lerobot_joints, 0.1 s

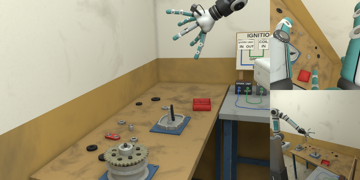R joints 67 -6 141 95 40 -36, 390 -359 443, 81 -28 -51, -32 -95 0, 158, tips 0 -90 147, 112 -36 130, 53 73 147, -53 73 147, -112 -36 130. Torso joints 860. Camera 449 840 540, 13 -95 -27, -99 -12 -8
{"j1.pos": 66.5, "j2.pos": -5.7, "j3.pos": 141.0, "j4.pos": 94.8, "j5.pos": 39.6, "j6.pos": -35.6, "grip.pos": 100, "thumb_x.pos": 0.0, "thumb_y.pos": -89.9, "thumb_z.pos": 146.7, "index_x.pos": 111.8, "index_y.pos": -36.2, "index_z.pos": 129.6, "middle_x.pos": 52.8, "middle_y.pos": 72.7, "middle_z.pos": 146.7, "ring_x.pos": -52.8, "ring_y.pos": 72.7, "ring_z.pos": 146.7, "little_x.pos": -111.8, "little_y.pos": -36.2, "little_z.pos": 129.6, "t1.pos": 859.6}

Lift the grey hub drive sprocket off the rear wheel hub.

{"j1.pos": 64.7, "j2.pos": -4.5, "j3.pos": 140.0, "j4.pos": 92.4, "j5.pos": 39.5, "j6.pos": -32.7, "grip.pos": 96, "thumb_x.pos": 0.0, "thumb_y.pos": -82.9, "thumb_z.pos": 146.7, "index_x.pos": 112.6, "index_y.pos": -36.4, "index_z.pos": 128.8, "middle_x.pos": 48.8, "middle_y.pos": 66.7, "middle_z.pos": 146.7, "ring_x.pos": -48.8, "ring_y.pos": 66.7, "ring_z.pos": 146.7, "little_x.pos": -112.6, "little_y.pos": -36.4, "little_z.pos": 128.8, "t1.pos": 859.6}
